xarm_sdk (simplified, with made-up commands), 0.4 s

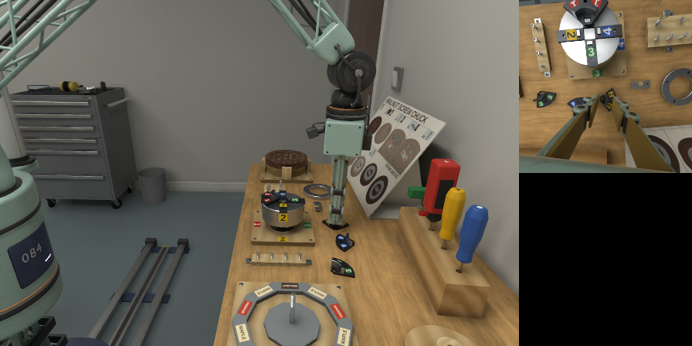R 892 82 36, 0 0 -100, 23 97 0, 35. Camera 730 -645 432, -4 93 -38, 100 5 0
arm.set_servo_cartesian([891.7, 82.4, 35.9, -179.8, 0.1, 166.9])
arm.set_gripper_position(170)

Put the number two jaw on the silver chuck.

arm.set_servo_cartesian([891.6, 82.3, 19.3, -179.7, 0.1, 166.9])
arm.set_gripper_position(116)
